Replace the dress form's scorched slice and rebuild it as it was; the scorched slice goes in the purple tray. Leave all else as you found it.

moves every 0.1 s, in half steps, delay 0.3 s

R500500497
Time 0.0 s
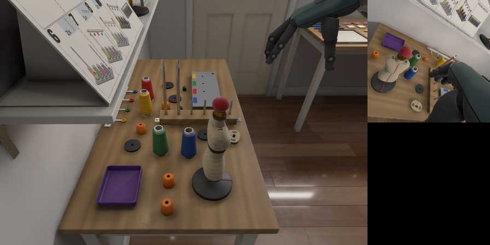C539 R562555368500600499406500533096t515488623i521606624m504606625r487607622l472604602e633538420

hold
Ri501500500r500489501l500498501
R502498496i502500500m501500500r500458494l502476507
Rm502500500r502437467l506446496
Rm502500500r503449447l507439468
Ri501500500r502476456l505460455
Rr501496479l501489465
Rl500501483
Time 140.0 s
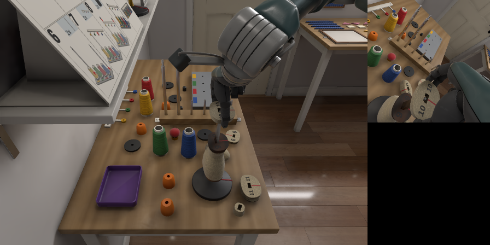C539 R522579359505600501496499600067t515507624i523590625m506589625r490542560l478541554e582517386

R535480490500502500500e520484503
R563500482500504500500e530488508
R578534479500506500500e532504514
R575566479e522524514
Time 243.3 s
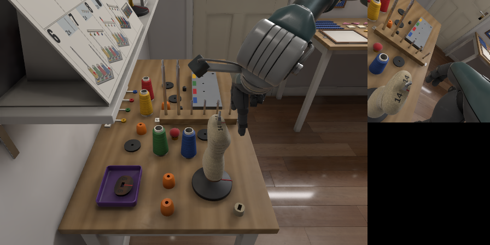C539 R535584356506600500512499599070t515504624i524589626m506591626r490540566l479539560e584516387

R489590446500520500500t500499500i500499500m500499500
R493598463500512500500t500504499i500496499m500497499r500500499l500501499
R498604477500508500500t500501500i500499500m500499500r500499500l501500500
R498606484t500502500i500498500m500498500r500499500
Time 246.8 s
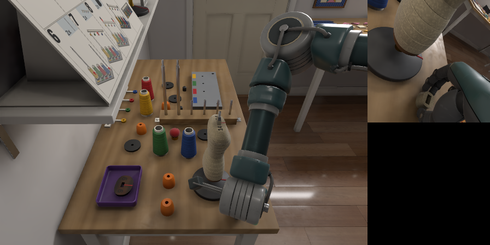C539 R537645337505600499543499590030t515524624i524569625m506569625r490540566l479539559e555547369

Rr500500497l501501498
Rt500506499r500501497l501501498
R502496499
R502492499
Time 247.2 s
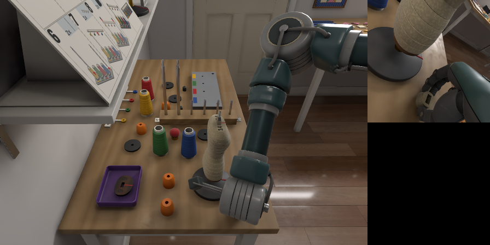C539 R537645337505600499543499590026t515526624i524567625m506567625r490540562l479539556e555547369

R502486499r500501499l500501499
R502480496
R500462497
R500436497
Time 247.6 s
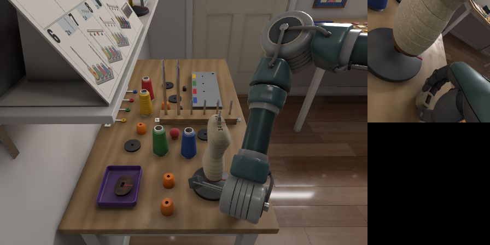C539 R537644337505600499543499590025t515527624i524567625m506567625r490541559l479540554e555547369

R502412499
R500398500500498500500
R498390501
R498388501
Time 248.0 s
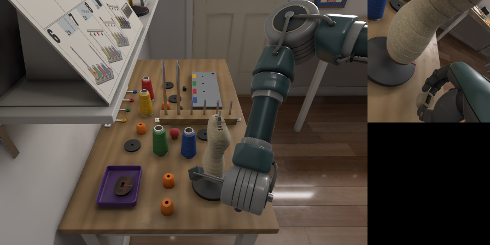C539 R537634337505600499543499590025t515527624i524567625m506567625r490541559l479541553e557542371

R498388501502496499500
R498390504502494499500
R496390508499494498500e530426508
R494390512499492498500e532418504
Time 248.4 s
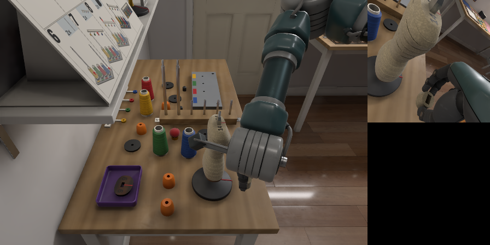C539 R537612338505600499542499591025t515527624i524567625m506567625r490541559l479541553e562531376

R489390520502486499500e540416504
R485394530502478499500e547430508
R477410548500468500500e559452517
R468434566500456500500
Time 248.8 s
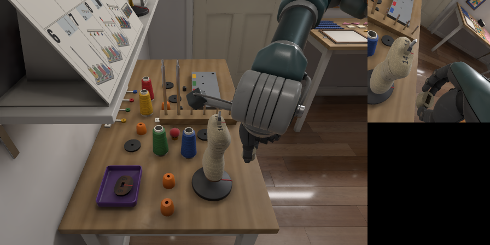C539 R536590340505600499536499593025t515527624i524567625m506567625r490541559l479541553e568517378

R469464574502452499500
R470490565503456500500
R478506542503470500500
R490506517
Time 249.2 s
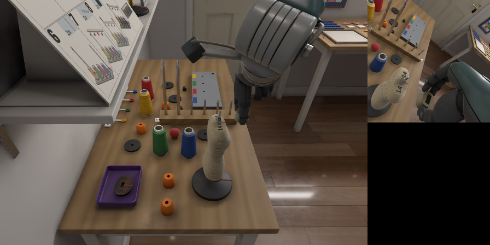C539 R531573351506600500512499599025t515527624i524567625m506567625r490541559l479541553e579506381

R498502501501496502500
R502500496
hold
R496502498
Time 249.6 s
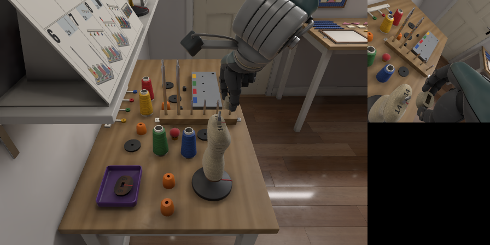C539 R527573359506600502495499600025t515527624i524567625m506567625r490541559l479541553e586509386

R482504495
R474508494
R477512495
R485512496
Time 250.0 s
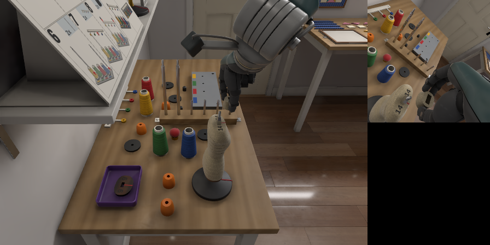C539 R526574359505600502494498600025t515527624i524567625m506567625r490541559l479541553e587509386

R496506498500500500500
hold
hold
hold
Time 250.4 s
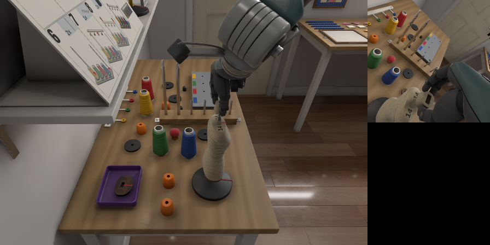C539 R521576359505600502494498600025t515527624i524567625m506567625r490541559l479541553e582509384

R500500497
R500504497
R500510497
R502514496
R502516496
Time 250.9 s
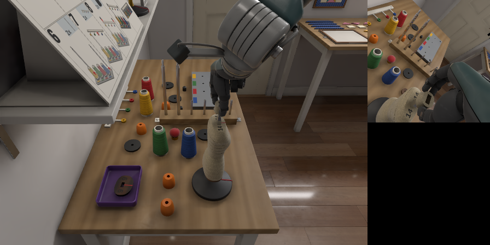C539 R522576359505600502494499600025t515527624i524567625m506567625r490541559l479541553e582509384

R502514496
R502512499
R502510499
hold
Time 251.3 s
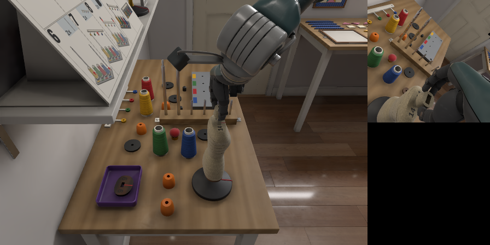C539 R522579359505600502494499600025t515527624i524567625m506567625r490541559l479541553e581510384

hold
hold
R502500496
R502504496
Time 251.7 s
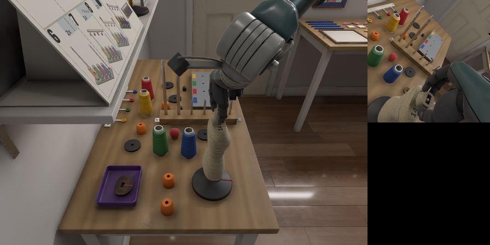C539 R521581359505600502494499600025t515527624i524567625m506567625r490541559l479541553e581511384

R503508498
R502510499
R502512499
R502512496t500506499m500496499
R502510496i500498500
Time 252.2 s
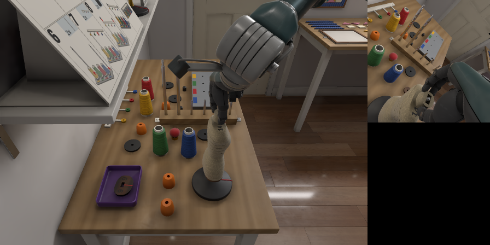C539 R522582359505600502494499600025t515527624i524567625m506567625r490541559l479541553e581512384

R503510498
R502498499
hold
hold
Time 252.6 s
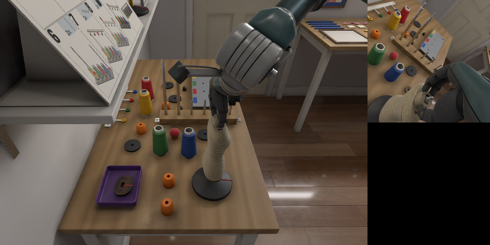C539 R522585359505600502494498600024t515528624i524567625m506566625r490541559l479541553e580513384

hold
hold
hold
hold
Rt500503500i500499500m500499500
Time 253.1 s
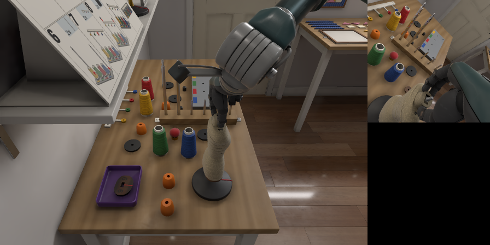C539 R522584359505600502494499600024t515527624i524567625m506566625r490541559l479541553e580513384

Rt500499500i500501500m500501500
hold
Rt500498500i500502500m500502500
Rt500498500i500503500m500502500
Rt500497500i500504500m500504500
Rt500492500i500507500m500508500r500500502l500499502
Rr500499505l500500503
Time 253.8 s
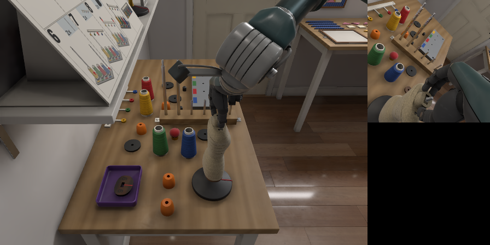C539 R522584359505600502494499600027t515525625i524568625m506567625r490541559l479541553e580513384

Rm500505500l500498505
Rr500499505
Rr500500502l500499503
Rr500500502
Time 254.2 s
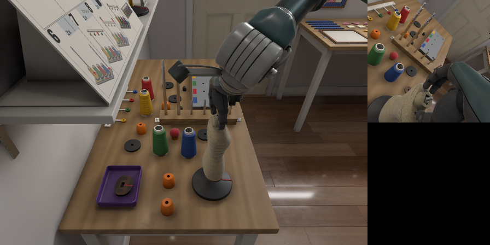C539 R522584359505600502494499600040t515519625i524575625m506574625r490541561l479541555e580513384

hold
hold
R502490496
R502476496
R500460497
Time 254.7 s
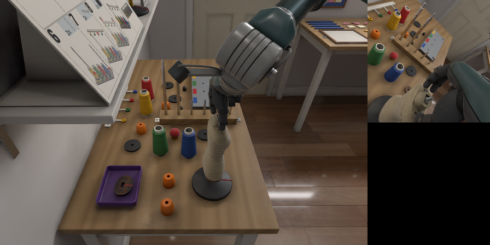C539 R522584359505600502494499600044t515517625i524576625m506576625r490540566l478539559e580513384

R500452497
R500452497
R500458497
R502472499
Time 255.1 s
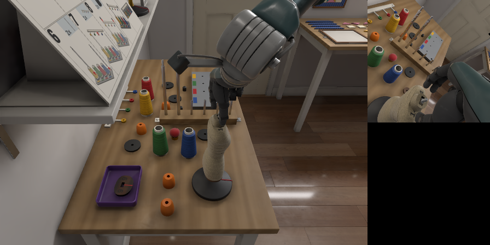C539 R521579359505600502494499600044t515517625i524576625m506576625r490540566l478539559e581511384

hold
hold
hold
hold
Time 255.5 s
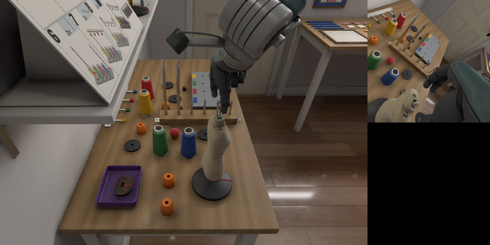C539 R521572359505600502494499600044t515517625i524576625m506576625r490540566l478539559e583509384

R502498496t500496500i499505501m500495498
Rt500487501i496515501m499482486
Rt500478500i493523500m499470468
Rt501476498i493523497m500476460
Rt501483498i495515497m501487468
Rt500491498m501496481
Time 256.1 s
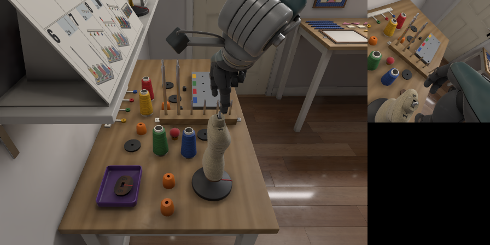C539 R521572359505600502494499600048t515513625i523582627m506569621r490540566l478539559e583509384

Rm500499491
hold
Rm500500498
R502498503500506500500t500508501i500497501
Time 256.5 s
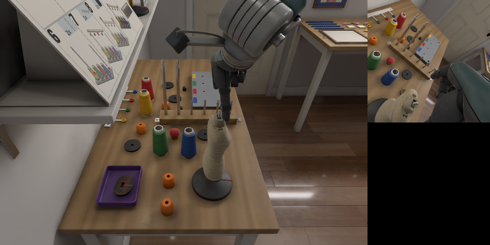C539 R521572359505600502494499600071t515489623i516606624m506544579r490540566l478539559e583509384

R506498525500524500500t500514502i499491502
R508500553501548502500t500515500i499487502
R510504581501570502500t500512494i500485497e507510507
R512506597501586504500t500511488i500489494e505512507
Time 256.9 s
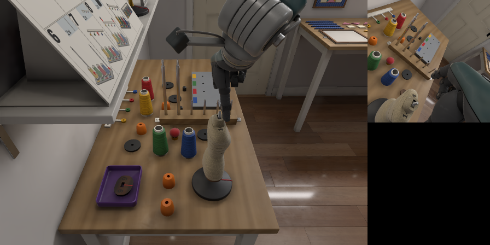C539 R521572359505600502495499600070t515490623i516605624m506544574r490540566l478539559e583509384

R514512600503594505500t501511484i500490487
R517526593503594505500i501489485
R515548577502592503500t500506493
R513568557504588502500i501497494
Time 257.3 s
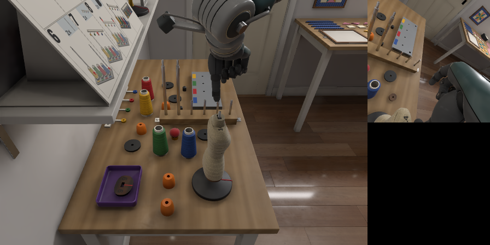C539 R523573374504600499539499592042t515508619i515587622m506544574r490540566l478539559e584511385

R510588525504574502500t500501500i500501500
R510602500504560502500t500501500i500499500e472544495
R509608489504556502500i500499500e470544492
R509608489504560502500t500501499e469548490
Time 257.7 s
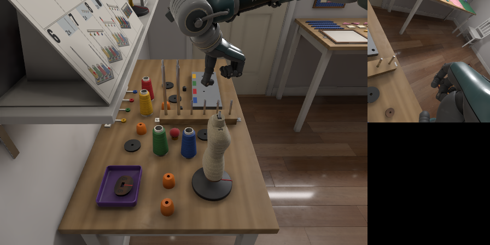C539 R525582390502600499587499549028t516517607i516576608m506544574r490540566l478539559e582517386

R509608491501566502500
R510608493500570503500
R510608493500574503500
R510608493502574503500
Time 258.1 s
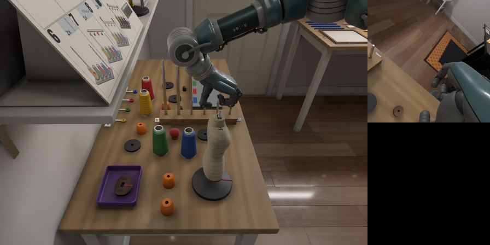C539 R526604390501600500600499508027t516518607i516576608m506544574r490540566l478539559e575526385

R510606493502570503500
R508602494501558502500
R507584495501536502500
R505562497500514503500
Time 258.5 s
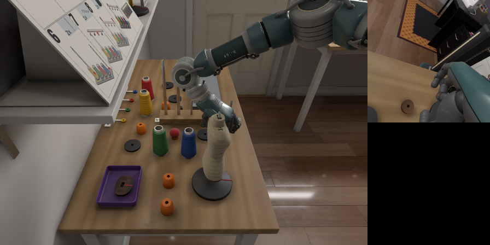C539 R528626389501600500590499457026t516518606i516576608m506544574r490540566l478539559e572540383

R502530496500504503500
R503510498
hold
R503498498500498500500
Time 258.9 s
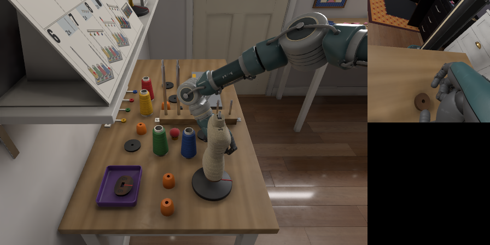C539 R528644388501600500574499433026t516518606i516576608m506544574r490540566l478539559e570551380

hold
R500498497500500500500
R500498497500508500500
R500498497500516500500
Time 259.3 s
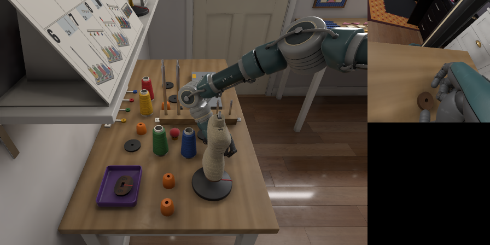C539 R528646388500600500574500433026t516518606i516576608m506544574r490540566l478539559e570552380

R502498496501520502500
R503500498501520502500
R503500498500520500500
R500500497500520500500
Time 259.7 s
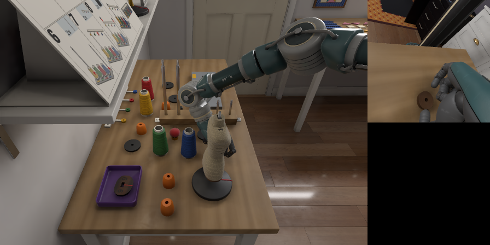C539 R528646388501600500571499429026t516518606i516576608m506544574r490540566l478539559e570553380

R500498497500520500500
R500498497501520502500
R502500496501520502500
R502500496500516500500
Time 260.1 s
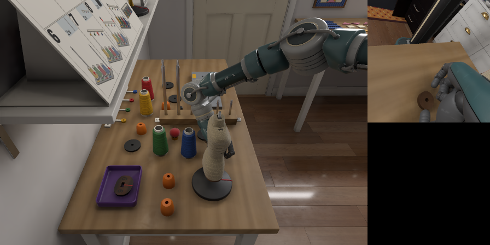C539 R528646388501600500560499420026t516518606i516576608m506544574r490540566l478539559e572553381

R503500498500510500500
hold
hold
hold
